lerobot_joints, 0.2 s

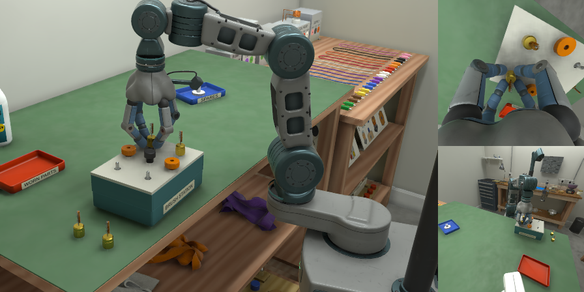R joints 5 -25 2 83 2 95 -37, 534 99 1163, 0 0 -100, 57 82 0, 27, tips 0 -24 156, 22 0 156, 0 22 156, -22 0 156. Torso joints 594. Base. Camera 150 1064 1653, 21 -87 -44, -97 -26 5
{"j1.pos": 4.6, "j2.pos": -24.9, "j3.pos": 2.2, "j4.pos": 83.2, "j5.pos": 2.5, "j6.pos": 94.8, "j7.pos": -37.3, "grip.pos": 17, "thumb_x.pos": 0.0, "thumb_y.pos": -24.2, "thumb_z.pos": 156.4, "index_x.pos": 21.7, "index_y.pos": 0.0, "index_z.pos": 156.0, "middle_x.pos": 0.0, "middle_y.pos": 22.2, "middle_z.pos": 155.8, "ring_x.pos": -21.6, "ring_y.pos": 0.0, "ring_z.pos": 156.0, "t1.pos": 593.8, "forward.pos": 0.0, "left.pos": 0.0, "turn_left.pos": 0.0}

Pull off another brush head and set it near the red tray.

{"j1.pos": 4.6, "j2.pos": -25.1, "j3.pos": 2.1, "j4.pos": 83.6, "j5.pos": 2.8, "j6.pos": 94.5, "j7.pos": -37.6, "grip.pos": 20, "thumb_x.pos": 0.0, "thumb_y.pos": -25.8, "thumb_z.pos": 157.5, "index_x.pos": 26.0, "index_y.pos": 0.0, "index_z.pos": 157.5, "middle_x.pos": 0.0, "middle_y.pos": 25.7, "middle_z.pos": 157.3, "ring_x.pos": -25.9, "ring_y.pos": 0.0, "ring_z.pos": 157.5, "t1.pos": 593.9, "forward.pos": 0.0, "left.pos": 0.0, "turn_left.pos": 0.0}
